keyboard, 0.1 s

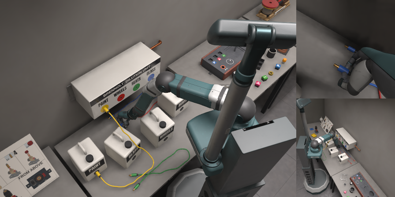R -159 1470 918, -14 96 -24, -64 10 76, 2, tips 18 35 106, 19 59 108, 6 44 70. Base. Camera 1469, 0 79 61, 100 0 0

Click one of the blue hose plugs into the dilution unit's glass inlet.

> x2 middle 0 0 -1
